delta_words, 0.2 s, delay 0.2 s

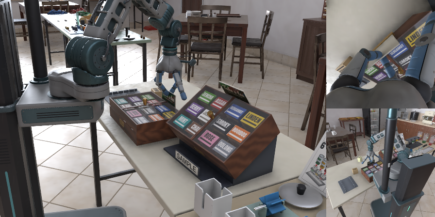R 28 461 1358, 0 100 1, -90 0 -44, 0, tips 0 -7 156, 126 0 137, 0 10 156, -126 0 137. Base. Camera 594, 0 37 93, 100 -1 0

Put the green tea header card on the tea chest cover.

R open 14t500490500i504500496m500505500r497500496 B500500500
